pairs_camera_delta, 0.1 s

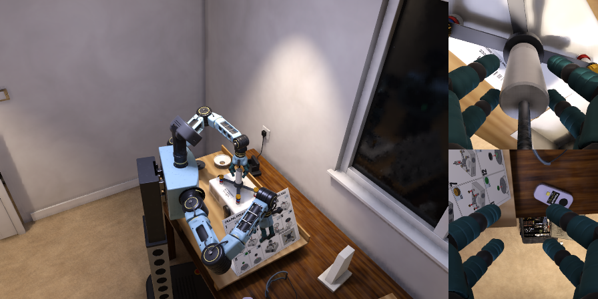R 162 367 1519, -2 80 60, 46 54 -71, 38, tips 19 -27 131, 19 28 131, -19 27 131, -19 -27 131. L 84 136 1998, -2 80 60, 98 14 -14, 41, tips 18 28 131, 19 -28 131, -19 -29 131, -19 28 131. Base. Camera 1607, 3 -80 -60

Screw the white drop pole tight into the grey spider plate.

R: position x=+0 y=+0 z=+0 grip=+1 index index_x=+0 index_y=+0 index_z=+0 middle middle_x=+0 middle_y=+0 middle_z=+0 ring ring_x=+0 ring_y=+0 ring_z=+0 | L: position x=+0 y=+0 z=+0 rotation rx=+1.0 ry=-30.0 rz=-22.5 thumb thumb_x=+0 thumb_y=+0 thumb_z=-1 index index_x=+0 index_y=+0 index_z=+0 middle middle_x=+0 middle_y=+0 middle_z=+0 ring ring_x=+0 ring_y=+0 ring_z=+0 | base forward=+0 left=+0 turn_left=+0.0
